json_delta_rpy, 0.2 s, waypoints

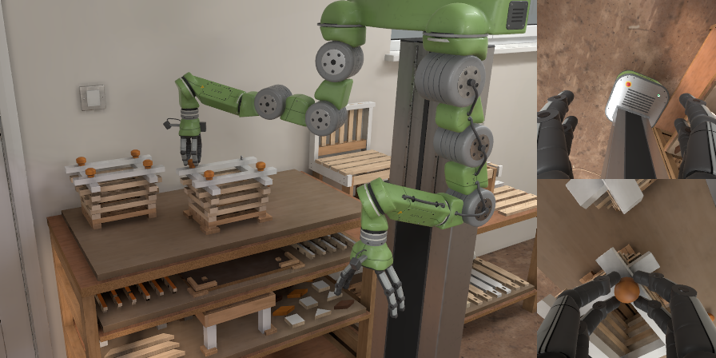R 367 -620 226, 0 0 -100, -56 -83 0, 15, tips 18 -15 146, 18 16 146, -18 17 146, -18 -17 146. L 264 190 89, 0 0 -100, 34 -94 0, 126, tips 18 74 147, 18 -74 147, -18 -74 147, -18 74 147. Base. Camera 1039 1027 770, -48 -81 -33, -86 51 1

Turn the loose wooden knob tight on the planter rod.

{"right": {"position": {"x": -0.6, "y": 0.2, "z": 0.0}, "rotation": {"roll": 0.0, "pitch": 0.1, "yaw": -0.4}, "grip": 0.06, "thumb": {"thumb_x": 0.0, "thumb_y": 4.8, "thumb_z": 0.0}, "index": {"index_x": 0.0, "index_y": -3.9, "index_z": 0.0}, "middle": {"middle_x": 0.0, "middle_y": -3.4, "middle_z": 0.0}, "ring": {"ring_x": 0.0, "ring_y": 3.9, "ring_z": 0.0}}, "left": {"position": {"x": 0.0, "y": 0.2, "z": 0.0}, "rotation": {"roll": 0.0, "pitch": -0.1, "yaw": 0.0}}, "base": {"forward": -0.2, "left": 0.0, "turn_left": 0.0}}
